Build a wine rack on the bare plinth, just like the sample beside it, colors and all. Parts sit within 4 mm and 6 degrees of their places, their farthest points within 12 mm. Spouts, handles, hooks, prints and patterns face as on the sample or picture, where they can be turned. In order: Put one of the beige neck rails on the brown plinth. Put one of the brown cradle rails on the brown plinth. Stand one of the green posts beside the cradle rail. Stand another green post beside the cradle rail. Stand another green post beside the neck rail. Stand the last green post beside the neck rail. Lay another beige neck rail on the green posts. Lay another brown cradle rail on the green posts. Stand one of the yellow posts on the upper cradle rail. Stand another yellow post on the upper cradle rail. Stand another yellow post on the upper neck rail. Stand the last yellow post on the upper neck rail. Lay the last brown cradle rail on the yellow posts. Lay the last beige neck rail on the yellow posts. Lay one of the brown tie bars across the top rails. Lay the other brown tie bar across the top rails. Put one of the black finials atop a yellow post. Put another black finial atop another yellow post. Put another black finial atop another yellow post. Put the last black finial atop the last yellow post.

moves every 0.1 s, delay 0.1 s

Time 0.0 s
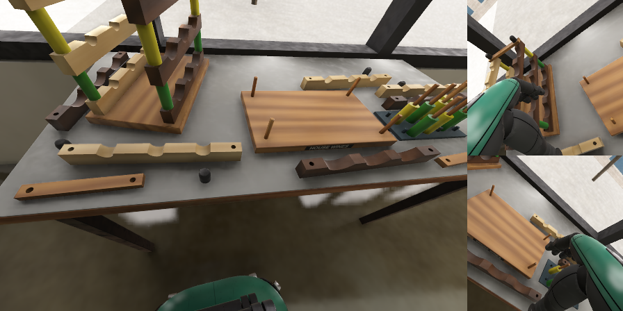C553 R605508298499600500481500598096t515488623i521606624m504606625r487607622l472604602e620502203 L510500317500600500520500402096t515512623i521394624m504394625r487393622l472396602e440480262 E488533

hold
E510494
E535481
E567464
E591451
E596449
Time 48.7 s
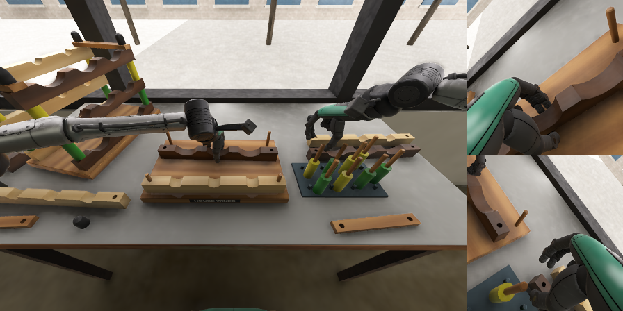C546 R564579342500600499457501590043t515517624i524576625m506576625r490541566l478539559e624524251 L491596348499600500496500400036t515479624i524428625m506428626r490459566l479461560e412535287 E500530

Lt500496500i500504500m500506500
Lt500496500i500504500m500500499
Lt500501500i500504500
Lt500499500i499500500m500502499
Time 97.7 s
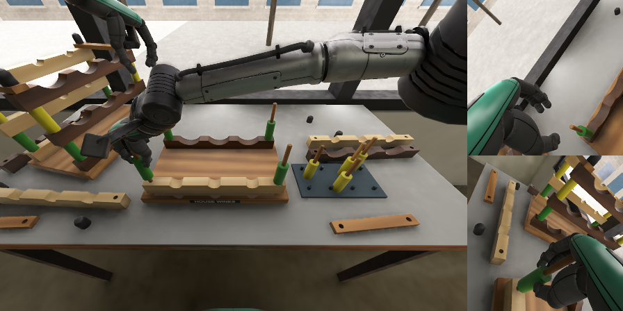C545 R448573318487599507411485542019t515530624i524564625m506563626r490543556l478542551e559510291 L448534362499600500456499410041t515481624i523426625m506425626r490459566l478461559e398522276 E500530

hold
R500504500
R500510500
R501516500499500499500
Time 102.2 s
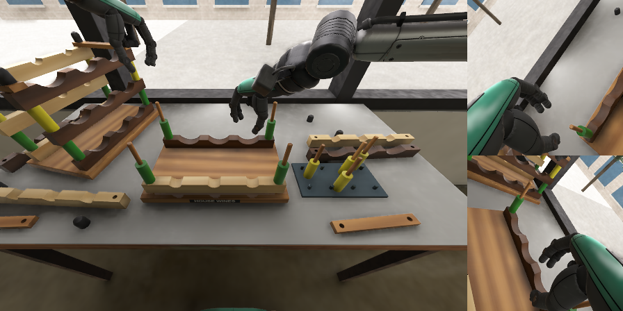C545 R518562339493599510438488577044t515517624i524576626m506576625r490540566l478539560e607508269 L448533362499600500456499410041t515481624i523426625m506425626r490459566l478461559e398522275 E500530

R562516519498513498500
R562516520498513498500e521514481
R562516521498513498500e517512483
R562515520498512499500e515510483
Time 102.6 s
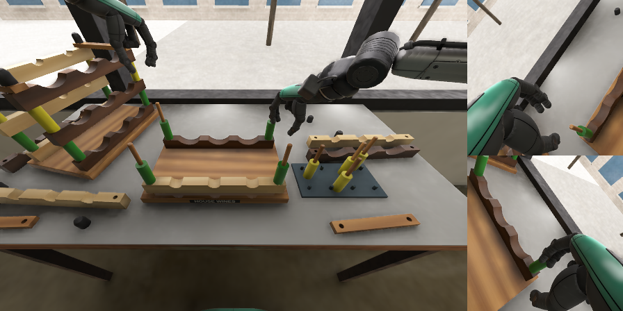C545 R540568346497600508451491587044t515517624i524576626m506576625r490540566l478539560e614514263 L448534362499600500456499410041t515481624i523426625m506425626r490459566l478461559e398522275 E500530

R562516519498512499500e512510486
R563516520498512499500
R563516520498513499500
R562515520498512499500
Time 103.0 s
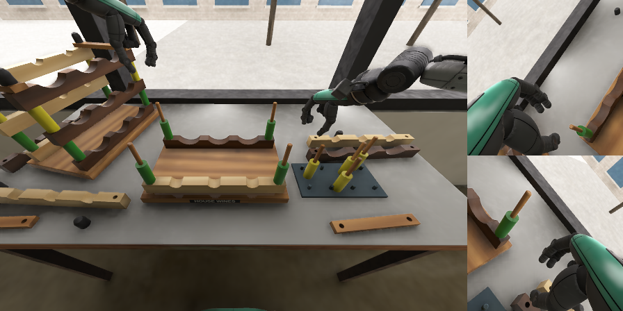C545 R566574353499600506466494594044t515517624i524576626m506576625r490540566l478539560e620518257 L448533362499600500456499410041t515481624i523426625m506425626r490459566l478461559e398522275 E500530

R562515519498512499500e503508497
R562515519498511500500e501505501
R562516519498511500500e498505505
R562516520499509500500e497507507
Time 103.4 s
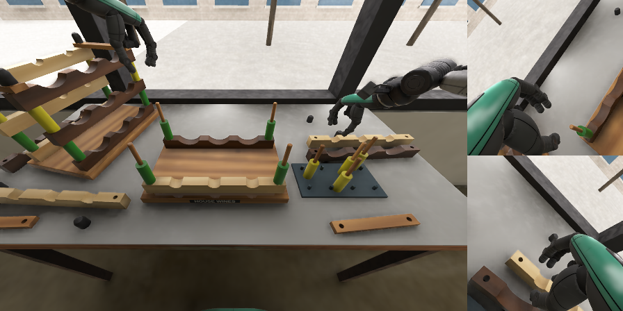C545 R591580361499600503482497598044t515517624i524576626m506576625r490540566l478539560e621522256 L448533362499600500456499410041t515481624i523426625m506425626r490459566l478461559e398522275 E500530

R560517519499508499500e495509510
R555517517499507499500e493509513
R546516515499506499500
R530513510500505500500
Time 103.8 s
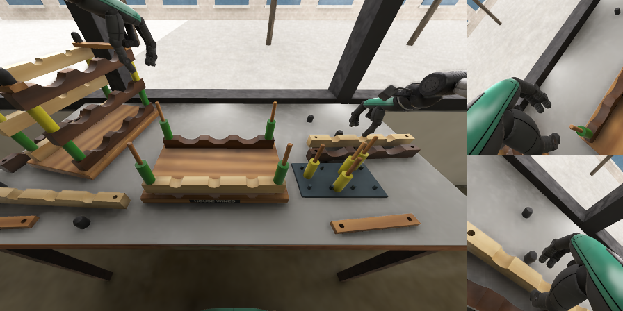C545 R615587368500600501493499600044t515517624i524576626m506576625r490540566l478539560e619525260 L448533362499600500456499410041t515481624i523426625m506425626r490459566l478461559e398521275 E500530

R516511506500504500500
R507506502
hold
hold
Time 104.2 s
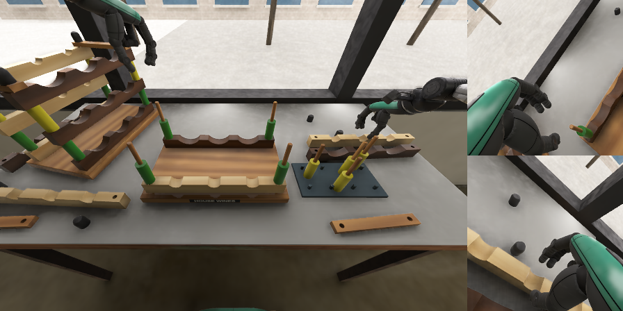C546 R622591370500600500498500600044t515517624i524576626m506576625r490541566l478539560e617528264 L448533362499600500456499410041t515481624i523426625m506425626r490459566l478461559e398521275 E500530

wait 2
R500506499500501500500t500503500i500497500m500498500
R500513498t500504500m500499500
R500520498t501509499i499495499m500496499r500500498l501500498
R500523499t500501500i500498500m500499500r500499500l501500500
